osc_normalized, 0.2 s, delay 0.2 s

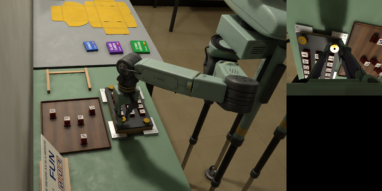R 621 56 79, 0 0 -100, 99 16 0, 23. Base. Camera 881 838 879, -30 -71 -63, -95 28 14

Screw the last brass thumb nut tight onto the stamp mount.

[0.000, 0.000, -0.004, 0.000, 0.000, 0.000, 0.74, 0.000, 0.000, 0.000]
